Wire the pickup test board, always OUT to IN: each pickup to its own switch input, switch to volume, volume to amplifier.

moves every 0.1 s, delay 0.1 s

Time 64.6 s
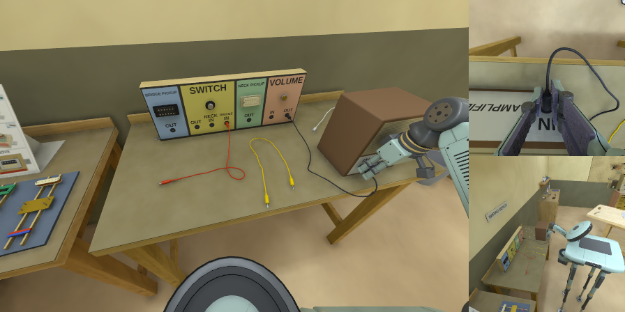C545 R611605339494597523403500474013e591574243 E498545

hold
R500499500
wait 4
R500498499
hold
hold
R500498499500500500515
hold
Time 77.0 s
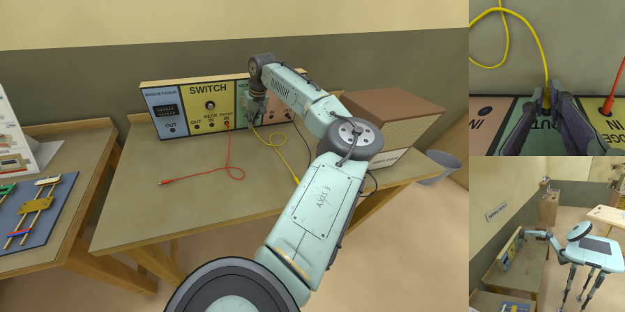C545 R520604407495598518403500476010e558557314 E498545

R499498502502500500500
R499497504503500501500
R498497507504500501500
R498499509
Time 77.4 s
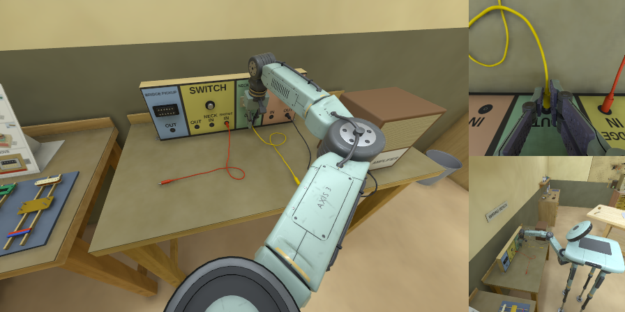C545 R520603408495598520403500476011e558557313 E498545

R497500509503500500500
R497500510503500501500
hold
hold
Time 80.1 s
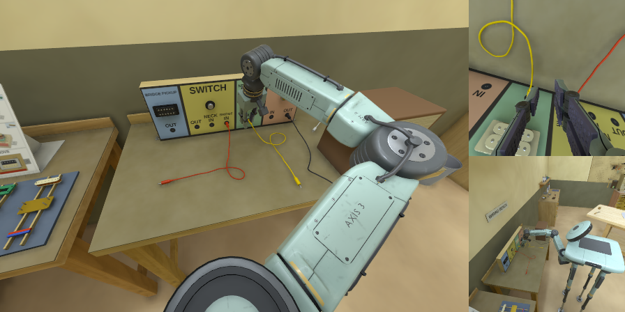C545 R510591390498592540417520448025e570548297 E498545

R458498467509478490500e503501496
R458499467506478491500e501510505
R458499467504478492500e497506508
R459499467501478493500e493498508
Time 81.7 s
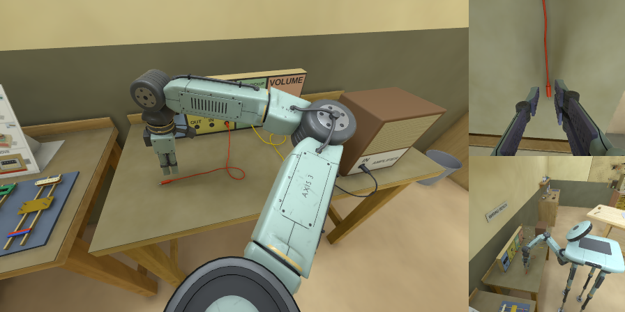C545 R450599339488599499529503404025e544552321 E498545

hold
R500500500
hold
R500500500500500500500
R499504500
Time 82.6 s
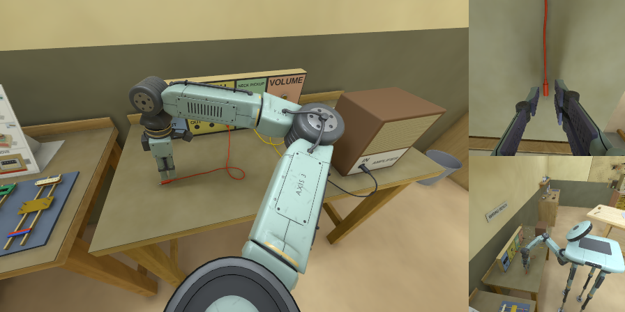C545 R447606338489599496533500406025e542556324 E498545

R498520500500499500500
R500513500
R500508500
R500503500
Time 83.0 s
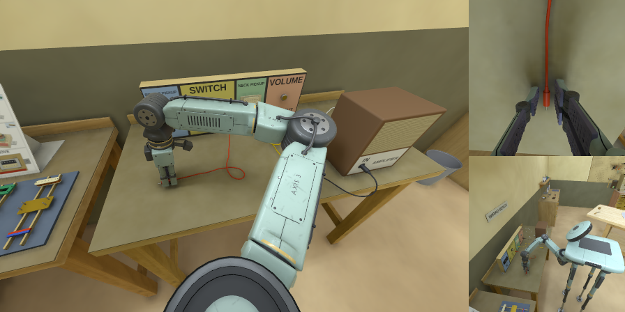C545 R446613338489599496535500406025e541559325 E498545

hold
hold
R500501500500500500475
hold
hold
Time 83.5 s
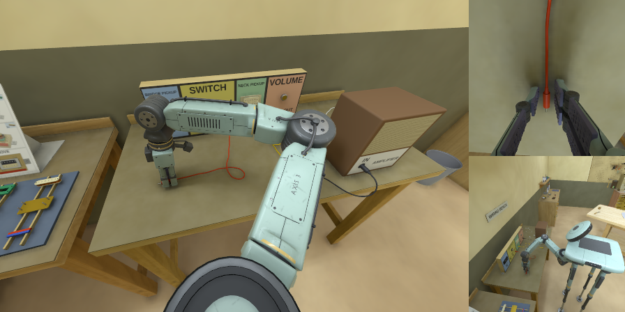C545 R446614338489599496535500406024e541559325 E498545

hold
hold
hold
hold
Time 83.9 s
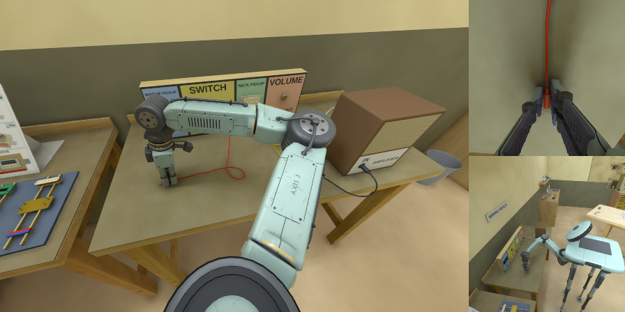C545 R446614338489599496535500406011e541559325 E498545

hold
hold
hold
R500494500500501500500
R500486500500502500500
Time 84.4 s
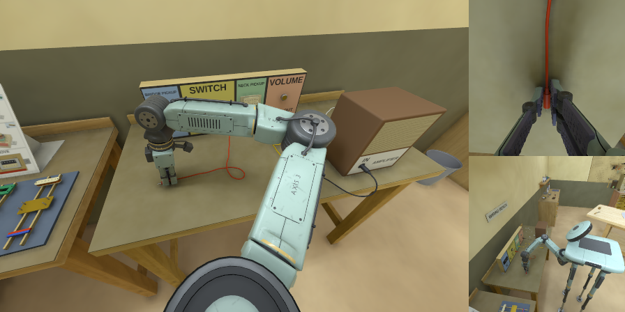C545 R446614338489599496534500406010e541559325 E498545

R500474502501509500500e500481495
R500466504502517501500e501475492
R498469510508521504500e506476489
R497478515514523507500e510478486
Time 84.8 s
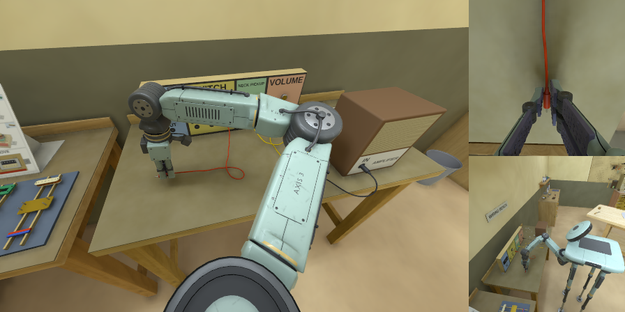C545 R446602340487599501518503402010e542550322 E498545

R497483519518523509500e512490489
R497485520518523511500e511503494
R496488523515524512500
R496490526511526514500
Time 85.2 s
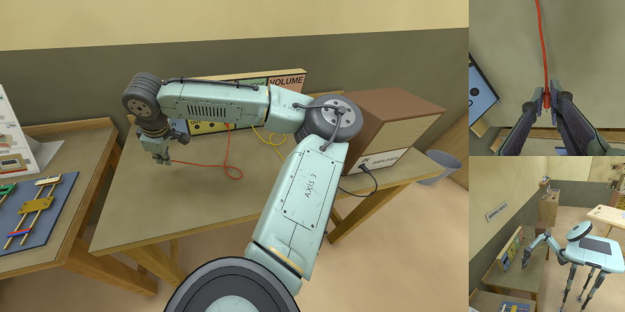C545 R445596346480594527486525404010e546548319 E498545

R496493528505527514500
R495496530500528514500
R495501531495527511500e488501508
R495504530490527509500e483500510
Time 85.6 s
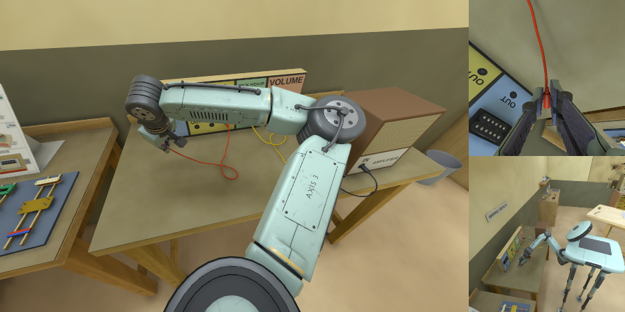C545 R443592358477587544446526420010e546548319 E498545

R496507528487527506500
R497510525484527502500
R497513524483525499500
R496513523484523498500
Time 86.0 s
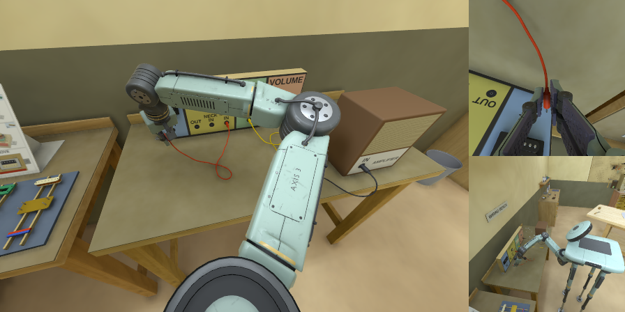C545 R441595370485592535417507445010e536549324 E498545

R496514523488519498500e470504512
R495514522492514499500e476505509
R496511518496509500500
R497508513498506501500
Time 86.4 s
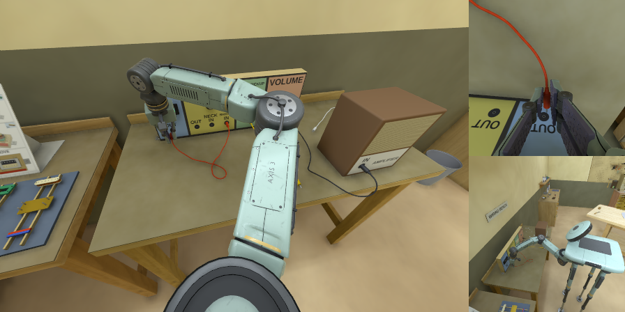C545 R439601380495598519405501470011e523551330 E498545

R499504507
hold
R500500500500500500500
hold
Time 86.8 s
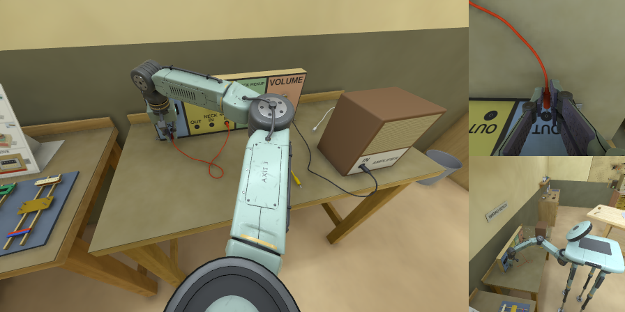C545 R438603384495598518403500475010e521553331 E498545

hold
R499500504
R498500507
R498500508
R498500507
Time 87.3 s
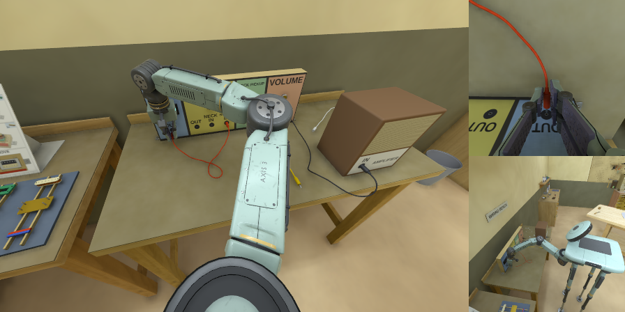C545 R438603385495598517403500475010e520553332 E498545

hold
hold
hold
R499498502502500501500
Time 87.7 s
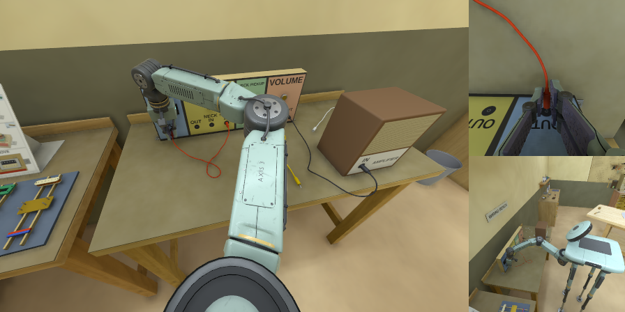C545 R438604387496598517403500475010e518554332 E498545

R499497504504500501500
R498497507504500501500
R498499510504500501500
R498500510
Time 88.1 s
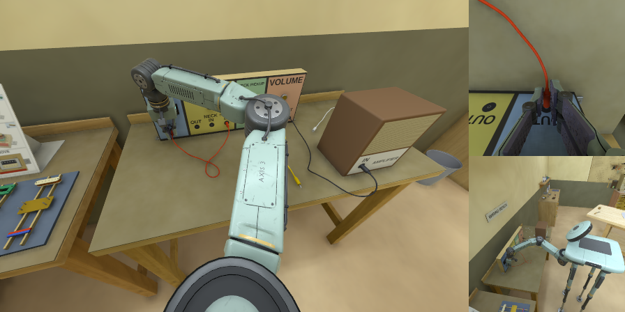C545 R437603388495598521403500475011e519553332 E498545

R498500511503500501500
hold
hold
hold
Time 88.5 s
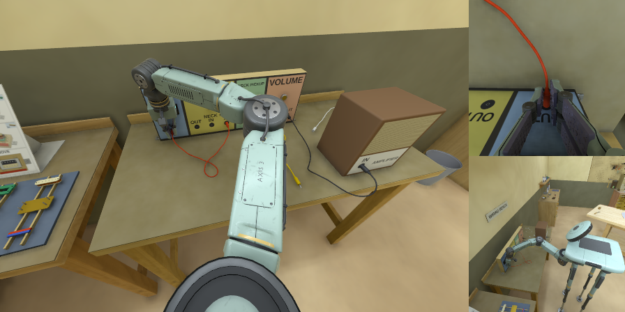C545 R437603390495598521403500475011e518554332 E498545

R500500505
R500500503
R500500501
R500500500e503496498
hold
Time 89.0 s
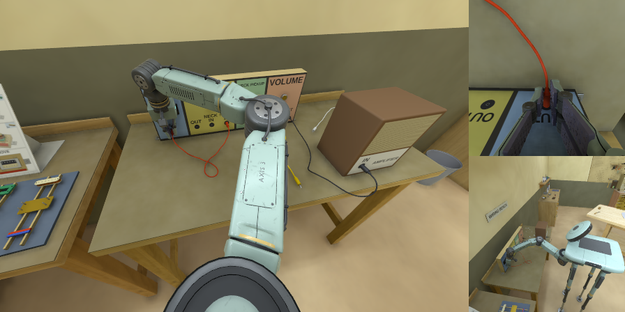C545 R437603390494597523403500475011e519554332 E498545

hold
R500500500500500500514
hold
hold
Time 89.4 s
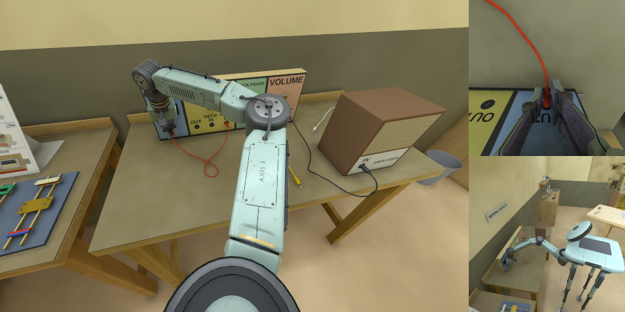C545 R437603390494597523403500475014e519553332 E498545

R500500499
hold
hold
hold
R500494498
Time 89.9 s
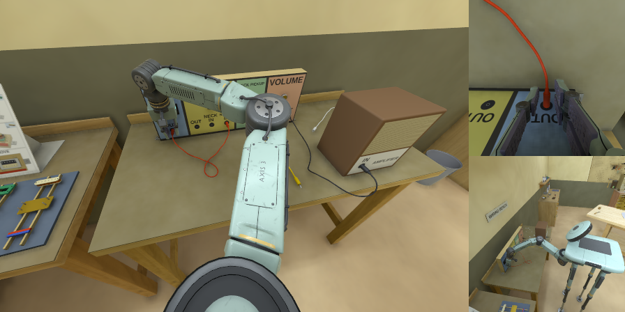C545 R437603389494597523403500475025e519553331 E498545

R502487494501499500500
R505479484501495499500
R510475475502490497500
R522479475505481495500e530485486
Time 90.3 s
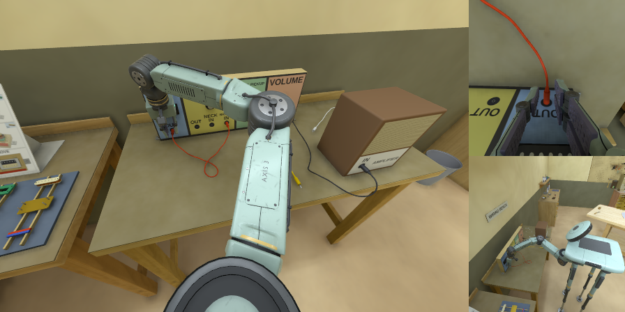C545 R438597385494597524405501470025e523549329 E498545

R533488480508474494500e542490482
R539493485510471493500e548497479
R540496487511472492500e547501477
R540498488512472490500e546502474
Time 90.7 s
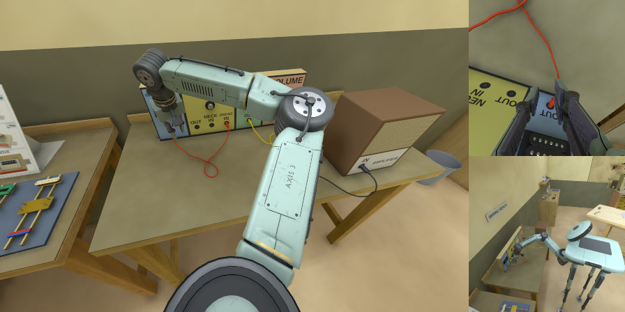C545 R450592377492594533419513443025e537547323 E498545

R541497488512472489500e544502471
R541497488510472487500e541503470
R540498488508473486500e537504470
R540499488507474484500e532504470
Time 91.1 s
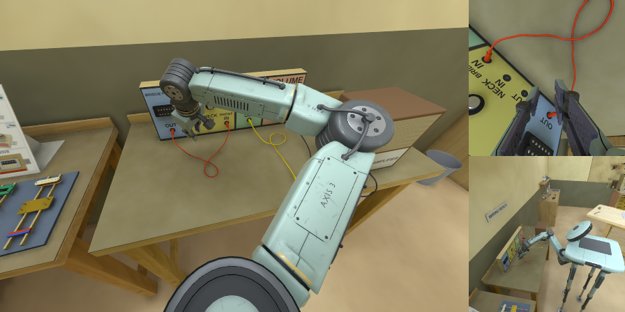C545 R467590372491589545452536420025e557548311 E498545

R540499488506474483500e529503469
R540500488503475482500e525502470
R540500488502475480500e521501471
R540500488501475480500e519501471
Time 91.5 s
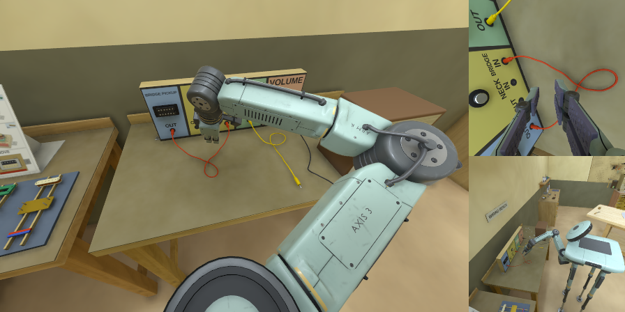C545 R487590366494586550501550414025e572549294 E498545

R540500488500475479500e519501470
R540500487499475479500e517501470
R540501487498475480500e516503469
R541501488496474481500e515505469
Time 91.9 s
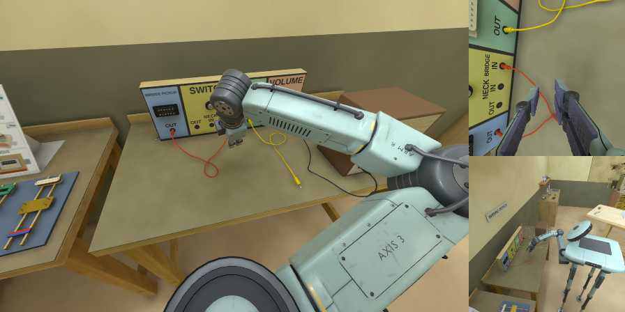C545 R502590361501587550542545421025e578550285 E498545

R541502488494474481500e513506471
R538504487492475483500e510506476
R538506487489474485500e508506479
R537508487485474488500e506506485
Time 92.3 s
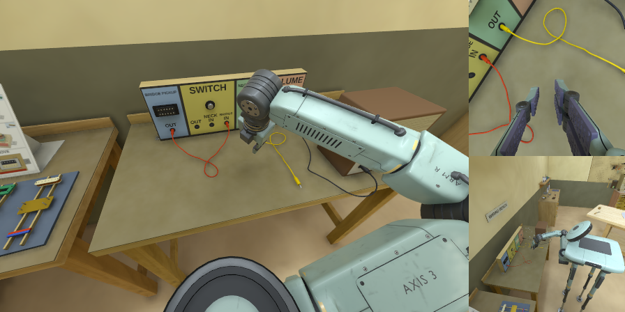C545 R519591356506589545577524441025e584553272 E498545

R535509488482474491500e504506491
R533509489481475493500
R533509489481475495500
R533510488481474497500
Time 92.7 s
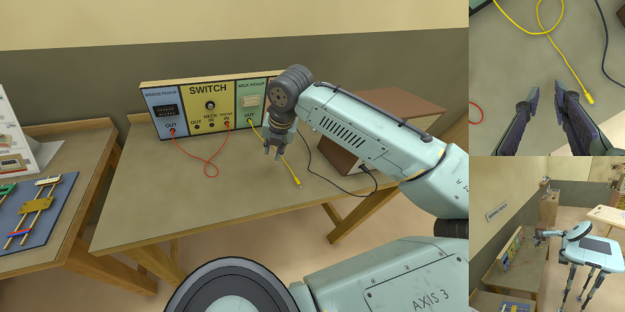C545 R534594351506597524596501473025e586556267 E498545

R532510488481474499500e499496500
R530509489483476500500e497487499
R526507490485480500500e498492501
R519505493489485501500e499500504
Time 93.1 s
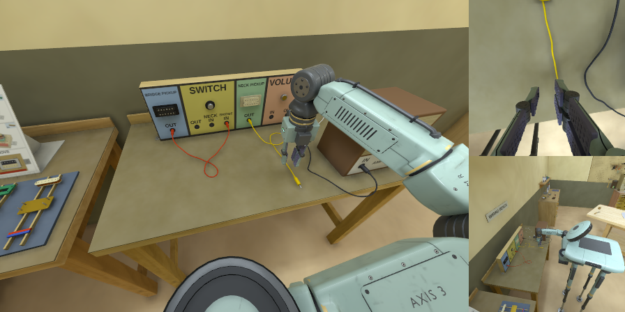C545 R548598346503600499599497510025e586555267 E498545

R512503497493490501500e499502505
R505501498
R501500499
R500500500
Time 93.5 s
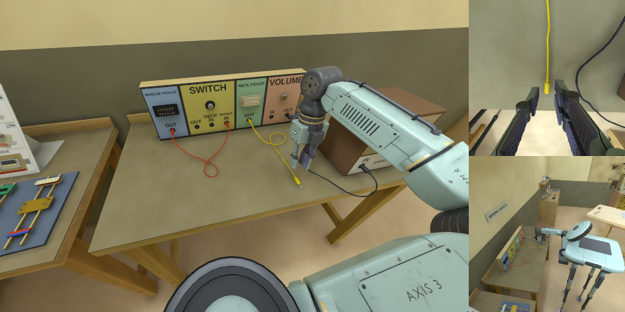C545 R554600343503599488597500526025e586556268 E498545

hold
R500501500
R500505499
R501510498500501500500
R502519497500502500500
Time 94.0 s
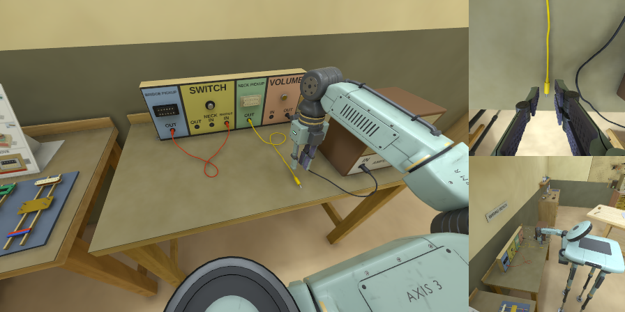C545 R554601343503599488597500526025e586556268 E498545

R502526496500503500500e504511494
R501526497
R501520498
R500513500
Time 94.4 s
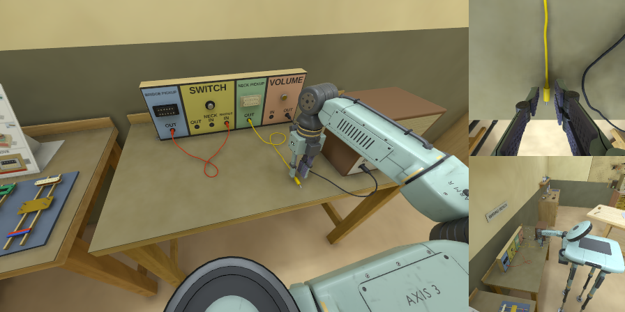C545 R555610342503599488597500523025e587561267 E498545

R500508500
hold
hold
R500501500500500500475
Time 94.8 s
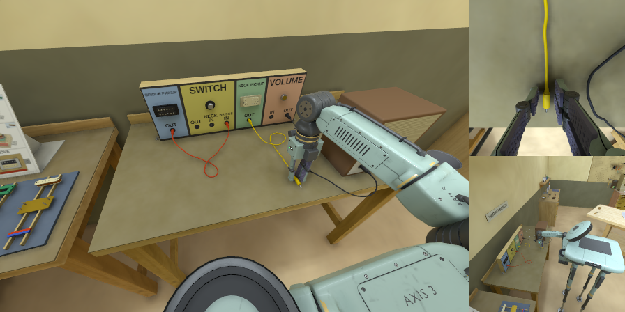C545 R555614342503599488597500523025e588563266 E498545

hold
hold
hold
hold
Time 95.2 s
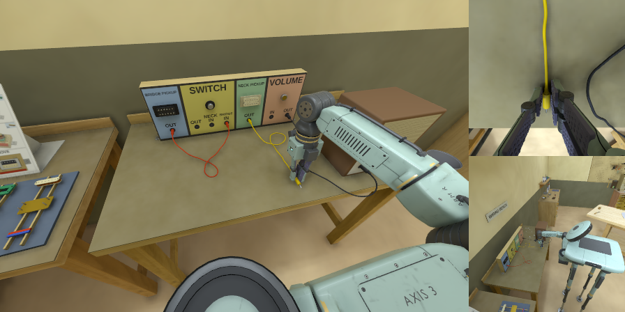C545 R555614342503599488597500523011e588563266 E498545

hold
hold
hold
hold
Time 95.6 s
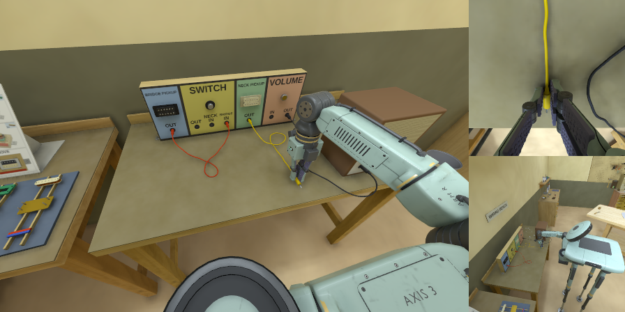C545 R555614342503599488597500523010e588563266 E498545

hold
R500494500500501500500
R500486500500503500500
R498473500501510499500e497482498
R494464499504517498500e495475496
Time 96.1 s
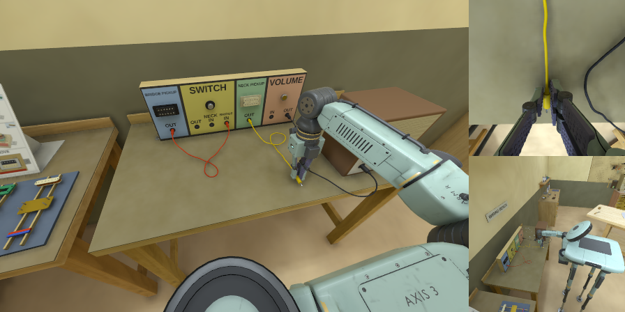C545 R555610342503599488598500519010e588562266 E498545

R484467498509523497500e496476490
R475476498514526497500e498482484
R470481497516527498500e499484481
R468482497518527500500e498485482
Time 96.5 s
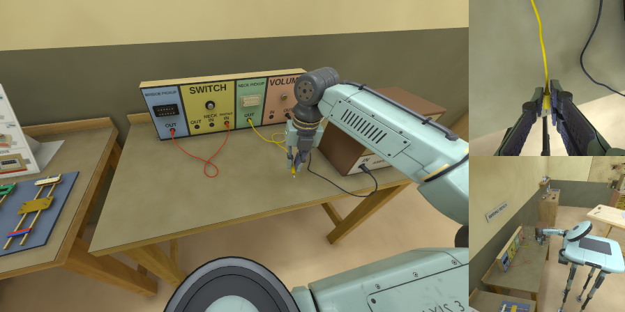C545 R547597341505600503599495485010e586552262 E498545

R468483497518527502500e498486482
R469484497518526504500e497487484
R468484498518526506500e499496492
R467484499517526507500e501502502
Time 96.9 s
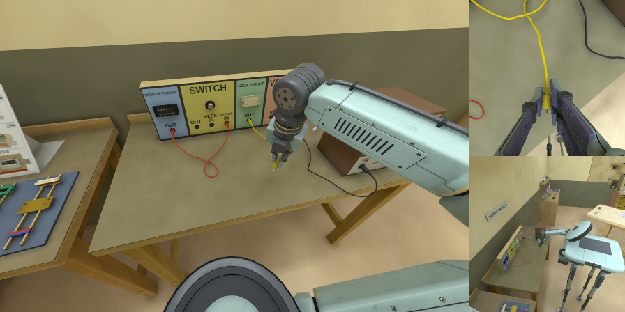C545 R531589340508595529583510445010e585546254 E498545

R466487503516527510500
R466489507514526512500e497498517
R466492511511526515500e497502526
R466495515508526517500e494499531
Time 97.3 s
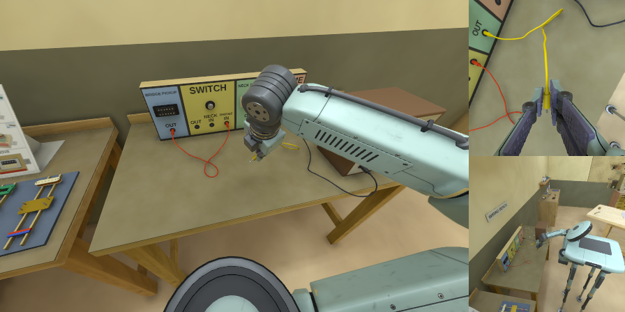C545 R519585341508589544557532424010e584545258 E498545

R466497520505526518500e492504541
R466499522503526519500e489504542
R465501523502527520500
R466500522502526520500
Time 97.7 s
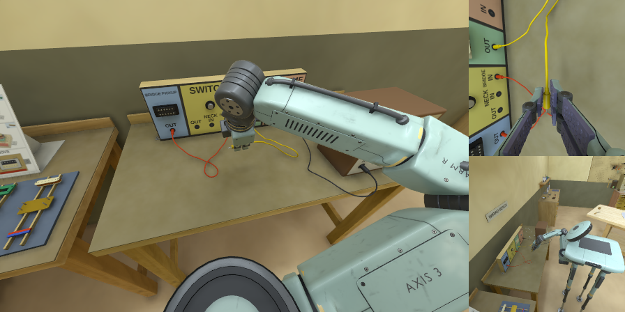C545 R504584350502588548514547413010e580546274 E498545

R467500523501525520500e485509539
R468502524500526520500e484513541
R472506526497527519500e482507535
R477508527495526517500e481502529
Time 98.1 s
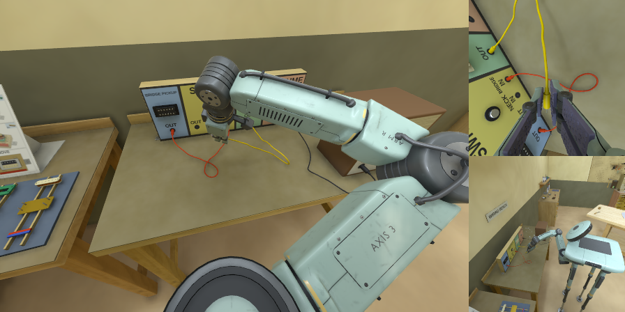C545 R489585361495588547461542418010e572547294 E498545

R482511528493526515500e481502527
R487515530490527514500e480504527
R492518531488527512500e480506526
R496520532487527510500e479508526
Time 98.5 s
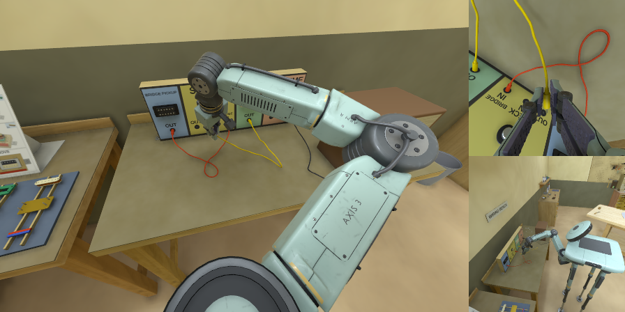C545 R483590372494592538429522433010e565548303 E498545

R497520532488527508500e477508525
R496520531488525507500e476509524
R496519529491521504500
R496516525494515502500
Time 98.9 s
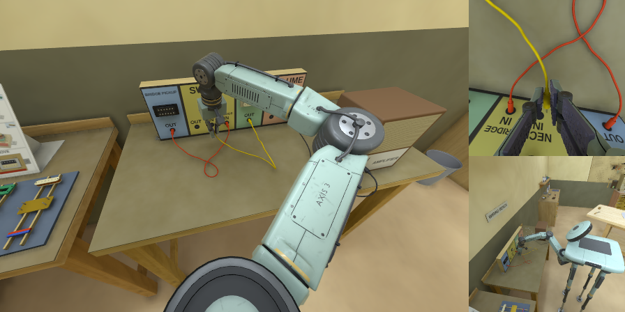C545 R481599386494597522407503463010e555552314 E498545

R497511518497509501500
R497508513498506501500
R498504507
hold
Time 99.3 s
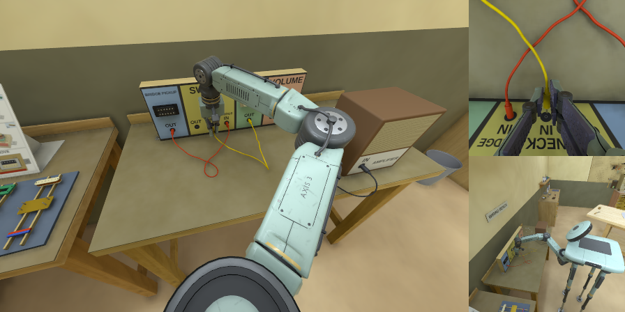C545 R479603393495598517403500475010e547555321 E498545

R500499500
hold
hold
R499500504
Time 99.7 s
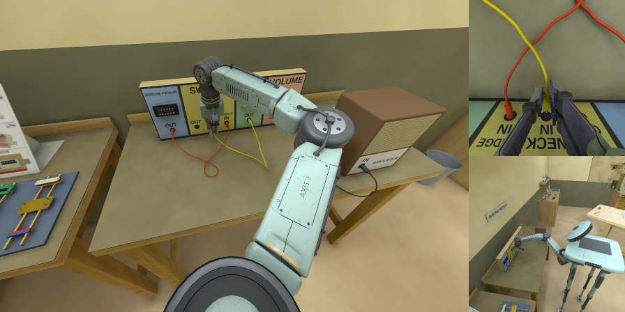C545 R479603393495598518403500475010e547555321 E498545

R498500507500501500500
R498501508
R499501507
hold
